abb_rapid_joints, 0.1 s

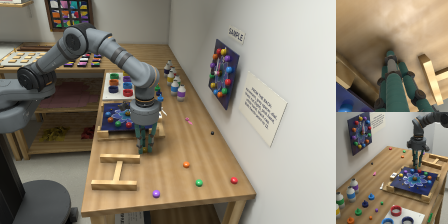R joints -3 32 45 74 -19 71 -58, 613 -206 5, 1 0 -100, 16 -99 0, 26. Torso joints 644. Camera 551 -884 591, 18 83 -52, 98 -17 6
MoveAbsJ [-3.2,31.8,45.5,74.2,-19.2,70.6,-57.6], vmax, fine, tool0;
g_MoveTo 25.8;
Set_torso [644.0];

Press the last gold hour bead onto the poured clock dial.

g_MoveTo 21.3;
